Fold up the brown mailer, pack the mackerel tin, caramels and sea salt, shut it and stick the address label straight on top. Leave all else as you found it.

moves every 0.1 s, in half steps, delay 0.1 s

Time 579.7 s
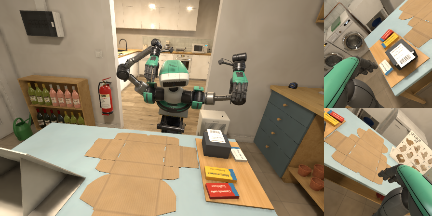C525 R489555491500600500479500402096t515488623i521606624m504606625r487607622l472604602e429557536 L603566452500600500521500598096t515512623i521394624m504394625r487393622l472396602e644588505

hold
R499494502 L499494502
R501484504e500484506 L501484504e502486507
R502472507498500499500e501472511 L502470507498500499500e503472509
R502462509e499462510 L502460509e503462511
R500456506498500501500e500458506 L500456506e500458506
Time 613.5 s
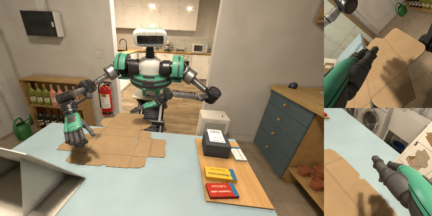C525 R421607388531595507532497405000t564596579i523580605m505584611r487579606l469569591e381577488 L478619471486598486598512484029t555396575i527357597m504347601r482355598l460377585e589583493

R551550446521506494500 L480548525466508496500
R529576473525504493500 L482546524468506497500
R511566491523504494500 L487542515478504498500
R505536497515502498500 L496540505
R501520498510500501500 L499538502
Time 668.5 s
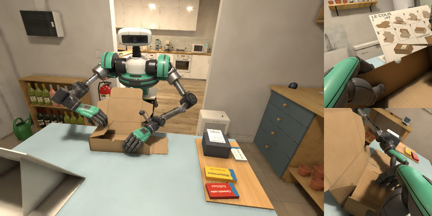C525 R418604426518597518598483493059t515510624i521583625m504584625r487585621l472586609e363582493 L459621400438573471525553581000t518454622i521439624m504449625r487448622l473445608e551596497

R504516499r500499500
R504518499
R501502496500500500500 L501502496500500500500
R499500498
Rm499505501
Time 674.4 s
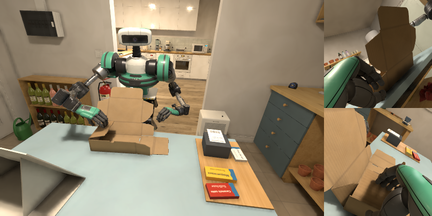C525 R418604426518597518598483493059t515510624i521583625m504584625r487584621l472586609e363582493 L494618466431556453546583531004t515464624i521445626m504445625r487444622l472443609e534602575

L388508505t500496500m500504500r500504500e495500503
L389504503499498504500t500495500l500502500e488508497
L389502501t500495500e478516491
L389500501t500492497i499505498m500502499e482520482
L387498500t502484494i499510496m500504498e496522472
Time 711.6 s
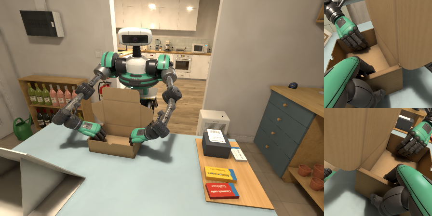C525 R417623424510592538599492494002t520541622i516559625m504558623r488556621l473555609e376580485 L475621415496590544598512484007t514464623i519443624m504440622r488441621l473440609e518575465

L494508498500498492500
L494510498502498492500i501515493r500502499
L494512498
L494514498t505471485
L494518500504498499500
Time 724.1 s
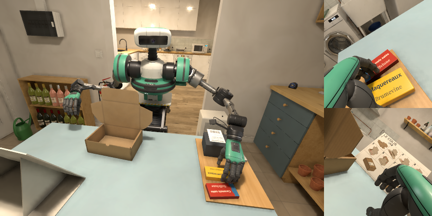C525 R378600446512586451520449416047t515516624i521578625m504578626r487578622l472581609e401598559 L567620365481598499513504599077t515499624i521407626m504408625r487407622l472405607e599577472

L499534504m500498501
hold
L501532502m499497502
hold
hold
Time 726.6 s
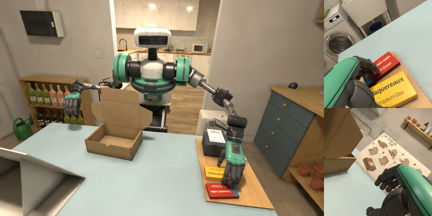C525 R378600446512586451520449416047t515516624i521578625m504578626r487578622l472581609e401598559 L567620363481598498512504599077t515499624i521407626m504408625r487407622l472405607e598578470

L501534502
L501534502m500498501r501499500
Lm499498501
L499532502
Lm498498502r500499500
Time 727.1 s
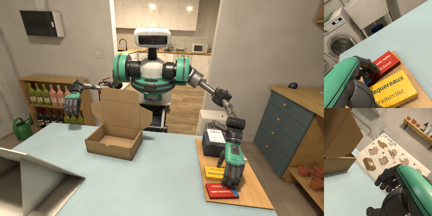C525 R378600446512586451520449416047t515516624i521578625m504578626r487578622l472581609e401598559 L567621363481598494511508599078t515500624i521407626m505408624r488407622l472405607e598578471

L499528502m498497502
L499510502
L500492500m498497503
L502484494
L500486492m499497501
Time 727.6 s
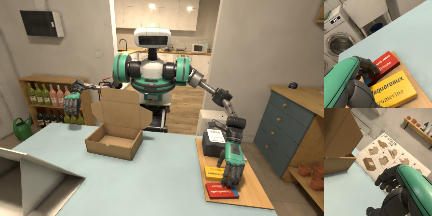C525 R378600446512586451520450416047t515516624i521578625m504578626r487578622l472581609e401599559 L567620362481598498512505599079t515500624i521407626m503405627r488406622l472405607e598578470

L499502496m501501499
L498520499
L500530500m501502499
L500536500
L499536502t499497501
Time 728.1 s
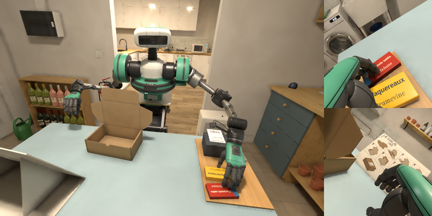C525 R378600446512586451520449416047t515516624i521578625m504578626r487578622l472581609e401598559 L567621361481598496512506599079t515501624i521407626m505407624r488406622l472405607e597579469

hold
Lt499498501m499500502r499500500
hold
L499526502t500497500
L499508502m499500503
L500488500
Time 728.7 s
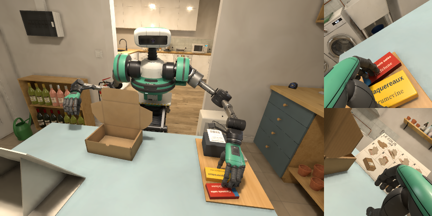C525 R378600446512586451520449416047t515516624i521578625m504578626r487578622l472581609e401599559 L567621361481598495512508599077t515499625i521407626m504407624r487406621l472405607e597579470

L500484492t500501500
L498488485
L497504489502502501500m500500499
L499520496
L500530500
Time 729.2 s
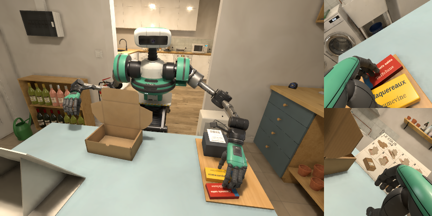C525 R378600446512586451520449416047t515516624i521578625m504578626r487578622l472581609e401598559 L567619359481598498512504599078t515500625i521407626m504407626r487406621l472405607e595579467

L499540502
L499540502
L499540502
Lt498497501
hold
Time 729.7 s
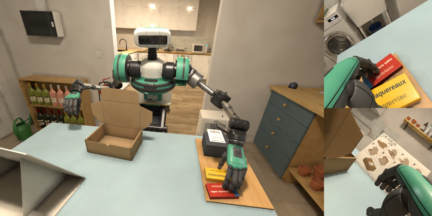C525 R378600446512586451520449416047t515516624i521578625m504578626r487578622l472581609e401598559 L567620359481598500513503599080t516502624i521407626m504407625r487406621l472405607e594579466

Lt498494500i500502500m500503500r500503500l500502501
Lt499494500i500504500m500505500r500506500l500504502
Lt499493500i500504500l500504502
Lt499492501i500504500r500505500l500504501
Lt498492501i500504500m500505501r500505500l500506501
Lt498492501i500504500r500505500l500503500
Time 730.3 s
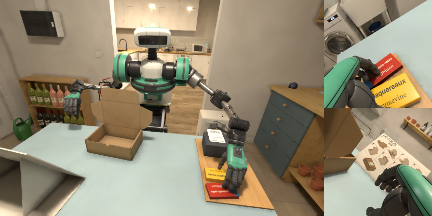C525 R378600447512586450520449416047t515516624i521578625m504578626r487578622l472581609e401598559 L567620359481598500513503599075t517500624i521412626m504408625r487413621l473412610e594579466

Li500504500m500505500r500505500l499500499
Li500504500m500505500r500505500l499497498
Li500504500r500505500l499497498
Li500505500m500505501r500505500l499497498
Lt498497501i500505500r500505500l499496498
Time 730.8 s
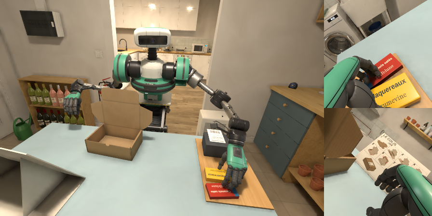C525 R378600447512586450520449416047t515516624i521578625m504578626r487578622l472581609e401598559 L567620359481598500513503599071t517500624i521419626m504411625r487421621l473417611e594579466

Li500505500m500505501r500505500l499492498
Li500505500m500505500r500505500
Lt499497501i500505500m500505500r500505500
Li500506500r500505500
Li500506500m500505500r500505500
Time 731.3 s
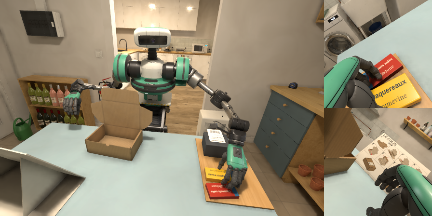C525 R378600446512586451520449416047t515516624i521578625m504578626r487578622l472581609e401598559 L567620359481598499513503599067t516502624i521427626m504414625r487429621l472410609e594579466

Li500506500r500505500
Li500506500m499505500r500505500
Li500506500m499505500r500505500
Lt499497500i500506499r500505500
Li500506499m500505500r500505500
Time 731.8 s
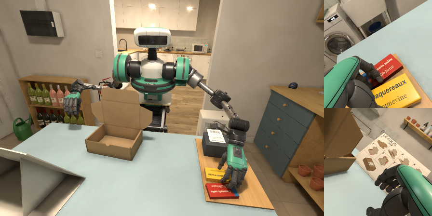C525 R378600446512586451520449416047t515516624i521578625m504578626r487578622l472581609e401598559 L567620359481598499513503599061t516502624i521436626m504417625r487437621l472410609e594579466

Li500505500m500505500r500505500
Lr501500500
Li500504500m500505500
Li500506500r500500499
Lm500505501
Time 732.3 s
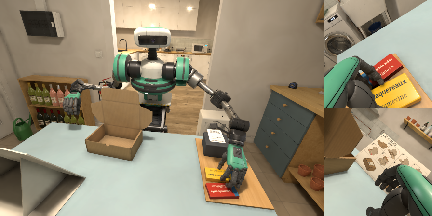C525 R378600446512586451520449416047t515516624i521578625m504578626r487578622l472581609e401598559 L567620359481598499513503599055t517501624i521442626m504421625r488438622l472410609e594579466

Li500507499m500505500
Lm500505500
Lm500505500
Lm500505500
Lm500505500
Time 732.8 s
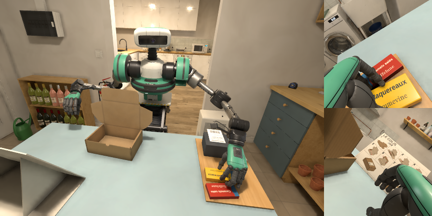C525 R378600446512586451520449416047t515516624i521578625m504578626r487578622l472581609e401598559 L567620359480598499512504599050t517502624i522445626m504428625r487438621l472410609e594579466

Lm500505500
Lm500505500
Lm500505500
Lm500505500
Li499503499m500505500
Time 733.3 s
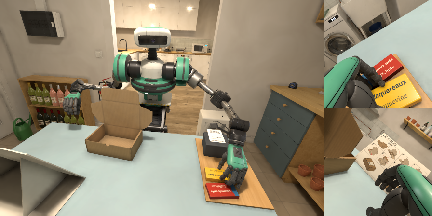C525 R378600446512586451520449416047t515516624i521578625m504578626r487578622l472581609e401598559 L567620359480598499512504599046t517502624i522445626m504435625r487438621l472410609e594579466

Lm500505500
Lm500505500
Lt499493501i500505498m500501499
Lt499489501i499507498m500501499
L498536506t499488501
L499516504t499487501m500502499
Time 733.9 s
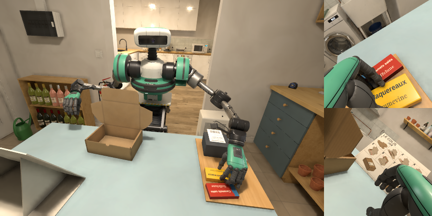C525 R378600446512586451520449416047t515516624i521578625m504578626r487578622l472581609e401598559 L567620359480598499513503599044t516501624i521445626m504439625r487438621l472410609e594579466

L499490504t499486501i500509497m500503499
L499466502
L502448501t500488500i499510496m500503499
L499460502t500489500r500501500
Lt500487498i500503499m500509499
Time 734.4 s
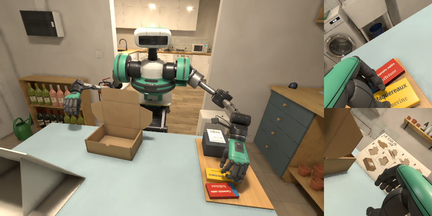C525 R378600446512586451520449416047t515516624i521578625m504578626r487578622l472581609e401598559 L567612360481598499512504599022t515486625i520455623m504442624r487439621l472410609e596577466

Lt500495500i501495503m500500501l500502500
L501502498t499493500i501494503m500503501r500504500l500504500
Lt500495501m500503501l500505500
L500500500t500493500r500504500l500505500
Lt500493500m500504500r500504500l500505500
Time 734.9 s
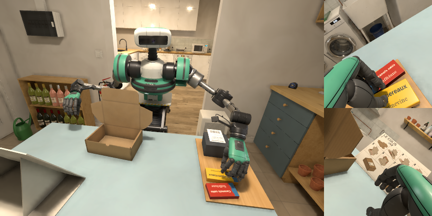C525 R378600446512586451520449416047t515516624i521578625m504578626r487578622l472581609e401598559 L567612359481598499513504599010t515474625i521451625m504448626r488443621l472416609e596577466

R500500500 L500500500t500493500m500502500r500504500l500505500
Lt500494500r500504500l500505500
R502500499 Lt500494500r500504500l500505500
L502502501t500494500l500505500
Lt500494500l500505500
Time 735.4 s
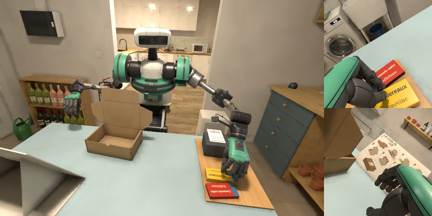C525 R378600446512586451520449416047t515516624i521578625m504578626r487578622l472581609e401598559 L567612359481598499513504599000t515465625i521452625m504450626r487449621l472424609e596577466

Lt500494500l500505500
Lt500493499l501505500
Lt500492497i500502499m500501499l501509500
Lt500494498i500502499l500513500
Lt500497499i500501500l500516500
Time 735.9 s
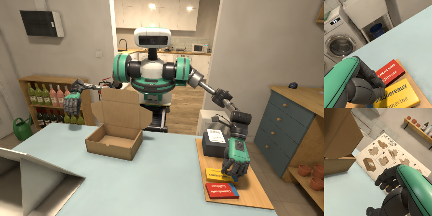C525 R378600446512586451520449416047t515516624i521578625m504578626r487578622l472581609e401598559 L567612359481598499513504599000t515460625i521451625m504451625r488450621l472436609e596577466

hold
L499502502
Lt501496498i499501499
hold
Lt501495498
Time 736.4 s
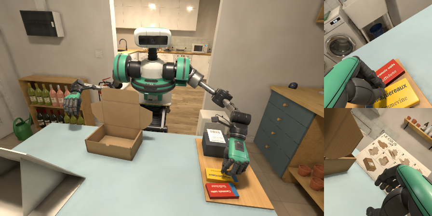C525 R378600446512586451520449416047t515516624i521578625m504578626r487578622l472581609e401598559 L567612360481598499513504599000t514461624i521451625m504451625r488450621l472447609e596577466

Lt501495499
Li500499500
L502500501500498500500t501499500i501493502m500495501r499495501l499495501
L508500502t500516502i501478504m499482503r499479503l497483503
L512500501500496500500t501531501i501462502m500465502r499469502l499471501
L512502501t501534499i500463499m500466499r500469499l501468498
L512502501500496500500r501481498l503480497
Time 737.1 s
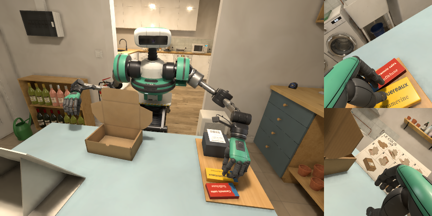C525 R378600446512586451520449416047t515516624i521578625m504578626r487578622l472581609e401598559 L568613360481598498510504599042t515482626i521424629m504425628r486424624l470424612e597576467

L512500501i500490497m500489498r501488498l502488497
R500500500 L512500501500496500500
L512502503m500498500
L512502503500496500500
L514500502
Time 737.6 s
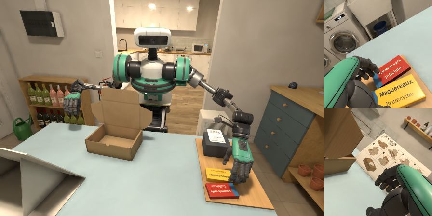C525 R378600446512586451520449416047t515516624i521578625m504578626r487578622l472581609e401598559 L572613360481598498507504600074t515498624i521409625m504408625r487408622l473409608e598576469

L514500502500498500500
L512500501500496500500
L512502501500496500500
L512502501500496500500
L512502501
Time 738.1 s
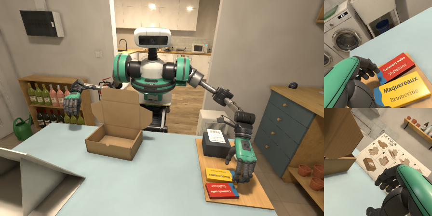C525 R378600446512586451520449416047t515516624i521578625m504578626r487578622l472581609e401598559 L575613361481598497504504600075t515498624i521409625m504408625r487408622l473409608e599575470

L512500501500498500500
L514502502500496500500
L513502504
L512502503500496500500
L512502501
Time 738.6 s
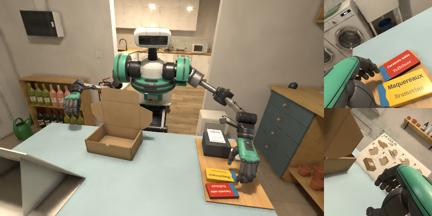C525 R378600446512586451520449416047t515516624i521578625m504578626r487578622l472581609e401598559 L578614361481598497501504600075t515498624i521409625m504408625r487408622l473409608e600575471

L510506501500498500500
L506508500500498500500
L502510501
L500512500
L500516500
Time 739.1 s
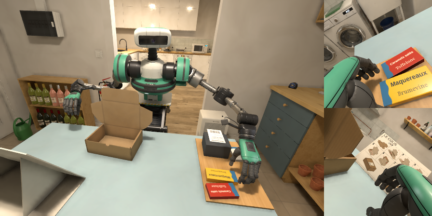C525 R378600446512586451520449416047t515516624i521578625m504578626r487578622l472581609e401598559 L580616361481598496499504600075t515498624i521409625m504408625r487408622l473408608e600575471

L499518502
L499520502
L500518500
L500520500
L500520500
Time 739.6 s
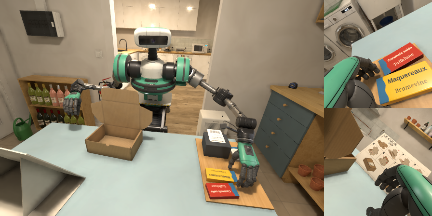C525 R378600446512586451520449416047t515516624i521578625m504578626r487578622l472581609e401598559 L580621361481598496499504600075t515498624i521409625m504408625r487408622l473408608e599577472

L500514500
L500506500
hold
hold
Lt500498500i500501500m500501500r500501500l500501500
Lt500492500i500507500m500506500r500506500l500506501
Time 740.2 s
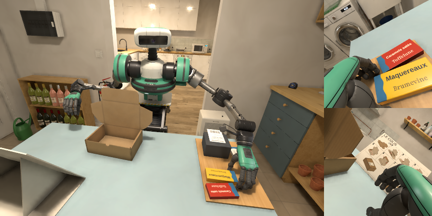C525 R378600446512586451520449416047t515516624i521578625m504578626r487578622l472581609e401598559 L580624361481598496499504600074t515498624i521409625m504408625r487408622l473409608e599578472

Lt500488500i500512500m500512500r500512500l500505501
L499500502t500494500i500506500m500511500r500511500l499501499
Lt500495500i500505500m500505500r500505500
Lm500499500r500504500l499499498
L500498500t500489500i500507500m500501500r500503500l499503498
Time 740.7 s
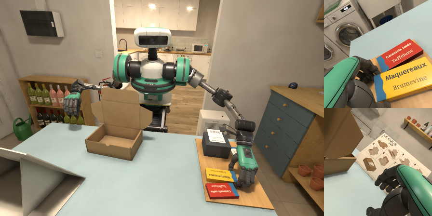C525 R378600446512586451520449416047t515516624i521578625m504578626r487578622l472581609e401598559 L580624362481598496499504600055t515489624i521418625m504419625r487420622l473417611e599578472

Lt501482498i499510499m500503499
Lt501481497i499511499m500504499
Lt501480497i499514498m500506499r500502500l500502500
Lt502482497i499515498r500503500l500503500
L501498502t502485498i499513499m501503500r500503500
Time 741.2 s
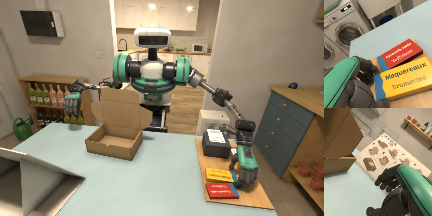C525 R378600446512586451520449416047t515516624i521578625m504578626r487578622l472581609e401598559 L580624362481598496499504600050t514485624i521417625m503422624r487423622l472421609e599578472

Lt502488498i499511499m501500500
Lt501490499i500510499m501499500
L499500502t501492499i500509499
R500500500 Lt501493500m500499501
Li499508500
L502498507t501494500
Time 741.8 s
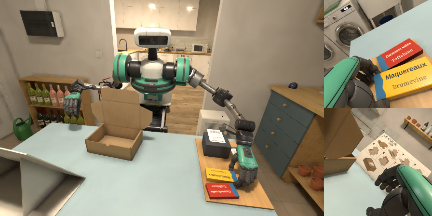C525 R378600446512586451520449416047t515516624i521578625m504578626r487578622l472581609e401598559 L580624362481598496499504600051t515486624i522417625m504422625r487426622l472423609e599578472

L502498515m500499500
L503500520t501495499
L504500522
L504500522
L502500521t500492499i499510499
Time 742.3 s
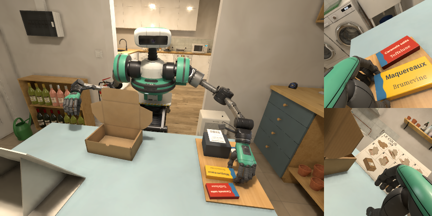C525 R378600446512586451520449416047t515516624i521578625m504578626r487578622l472581609e401599559 L581624367481598496499504600052t516486624i521417626m504422625r487426622l472423609e602575477

L502498515t500491499
Lt500490499i499510499
Lt500491499i499508499
L500500500
Lt501492499
